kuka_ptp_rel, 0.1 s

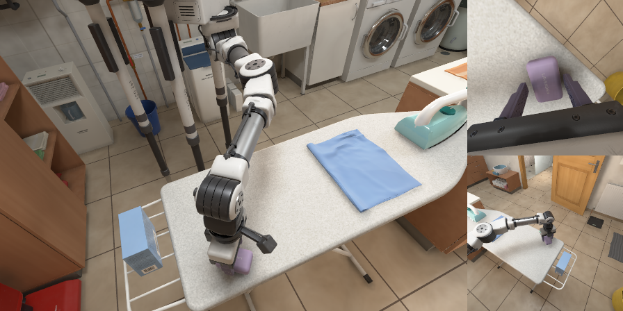R joints 44 96 100 44 -100 -87 -94, 531 -633 914, 2 -1 -100, 13 -99 1, 63. Torso joints 638. Camera 664 -823 1469, -33 62 -71, 92 38 -9

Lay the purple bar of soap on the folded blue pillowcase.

PTP_REL {A1 0.06, A2 -0.34, A3 0.00, A4 -0.15, A5 0.23, A6 0.23, A7 0.07}
